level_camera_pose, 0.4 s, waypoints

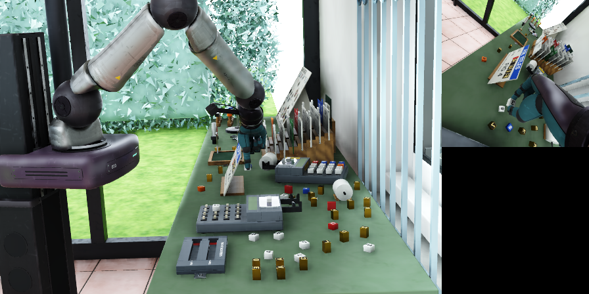R 55 385 1594, 0 100 0, 4 0 100, 6, tips 15 30 124, 16 58 126, 7 45 63, -10 42 57, -22 41 52. Base. Camera 501, -1 21 98, 100 5 0
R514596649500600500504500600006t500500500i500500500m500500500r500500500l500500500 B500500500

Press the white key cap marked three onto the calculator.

R504596631499600500446500584000t501512497i502489496r499501499l500501499
